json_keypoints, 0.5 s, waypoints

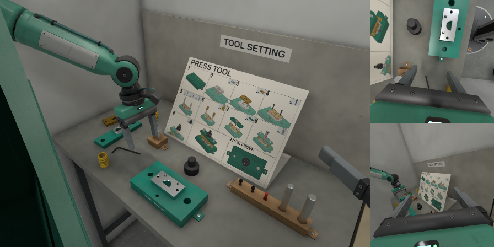R 526 -18 316, 39 92 -7, 92 -40 -5, 110. L 372 452 110, 5 -17 -98, -98 -19 -1, 78. Base. Camera 150 -91 555, 47 68 -56, 82 -57 0
{"right": {"points": [478.8, -128.1, 324.2, 466.7, 7.7, 319.1, 585.7, -44.1, 312.0]}, "left": {"points": [366.4, 472.4, 228.5, 323.9, 442.6, 109.8, 420.0, 460.8, 111.1]}, "base": [0.0, 0.0, 0.000]}

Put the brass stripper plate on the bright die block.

{"right": {"points": [478.5, -128.3, 324.1, 466.4, 7.6, 319.1, 585.4, -44.3, 312.1]}, "left": {"points": [378.3, 594.5, 225.2, 322.4, 603.3, 105.2, 434.5, 616.6, 107.1]}, "base": [0.1, -0.2, 0.000]}
